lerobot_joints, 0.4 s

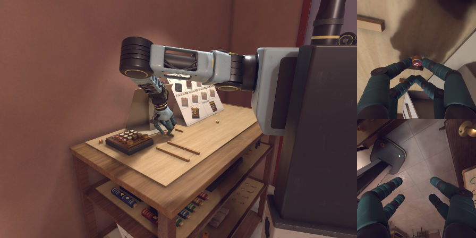R joints 122 59 -108 117 -69 99 -69, 382 -238 218, -12 -9 -99, 58 -81 0, 49, tips 19 -32 131, 19 32 131, -19 32 131, -19 -32 131. L joints 67 122 -95 120 -83 43 67, 304 500 39, 34 -9 -94, 28 96 0, 13, tips 19 15 130, 19 -14 130, -19 -7 131, -19 4 131. Torso joints 745. Base. Camera -598 250 418, 92 20 -33, 21 -98 0
{"right_j1.pos": 121.7, "right_j2.pos": 58.7, "right_j3.pos": -108.2, "right_j4.pos": 117.4, "right_j5.pos": -68.7, "right_j6.pos": 99.1, "right_j7.pos": -68.9, "right_grip.pos": 43, "right_thumb_x.pos": 18.6, "right_thumb_y.pos": -32.4, "right_thumb_z.pos": 130.7, "right_index_x.pos": 18.6, "right_index_y.pos": 32.3, "right_index_z.pos": 131.3, "right_middle_x.pos": -18.6, "right_middle_y.pos": 31.8, "right_middle_z.pos": 131.1, "right_ring_x.pos": -18.6, "right_ring_y.pos": -31.5, "right_ring_z.pos": 130.7, "left_j1.pos": 67.1, "left_j2.pos": 121.5, "left_j3.pos": -95.1, "left_j4.pos": 120.1, "left_j5.pos": -83.5, "left_j6.pos": 43.4, "left_j7.pos": 67.0, "left_grip.pos": 12, "left_thumb_x.pos": 18.6, "left_thumb_y.pos": 15.2, "left_thumb_z.pos": 130.1, "left_index_x.pos": 18.6, "left_index_y.pos": -14.4, "left_index_z.pos": 130.4, "left_middle_x.pos": -18.6, "left_middle_y.pos": -6.8, "left_middle_z.pos": 130.7, "left_ring_x.pos": -18.6, "left_ring_y.pos": 3.7, "left_ring_z.pos": 130.9, "t1.pos": 744.5, "forward.pos": 0.0, "left.pos": 0.0, "turn_left.pos": 0.0}

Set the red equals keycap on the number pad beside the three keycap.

{"right_j1.pos": 121.8, "right_j2.pos": 58.7, "right_j3.pos": -108.1, "right_j4.pos": 117.4, "right_j5.pos": -68.6, "right_j6.pos": 99.2, "right_j7.pos": -68.9, "right_grip.pos": 43, "right_thumb_x.pos": 18.6, "right_thumb_y.pos": -32.5, "right_thumb_z.pos": 130.6, "right_index_x.pos": 18.6, "right_index_y.pos": 32.4, "right_index_z.pos": 131.2, "right_middle_x.pos": -18.6, "right_middle_y.pos": 31.9, "right_middle_z.pos": 131.0, "right_ring_x.pos": -18.6, "right_ring_y.pos": -32.3, "right_ring_z.pos": 130.7, "left_j1.pos": 71.1, "left_j2.pos": 129.2, "left_j3.pos": -86.9, "left_j4.pos": 115.4, "left_j5.pos": -73.1, "left_j6.pos": 66.7, "left_j7.pos": 26.6, "left_grip.pos": 0, "left_thumb_x.pos": 18.6, "left_thumb_y.pos": 4.2, "left_thumb_z.pos": 125.8, "left_index_x.pos": 18.6, "left_index_y.pos": 2.9, "left_index_z.pos": 122.7, "left_middle_x.pos": -18.6, "left_middle_y.pos": 11.4, "left_middle_z.pos": 121.3, "left_ring_x.pos": -18.6, "left_ring_y.pos": -14.4, "left_ring_z.pos": 120.2, "t1.pos": 744.1, "forward.pos": 0.0, "left.pos": 0.0, "turn_left.pos": 0.0}
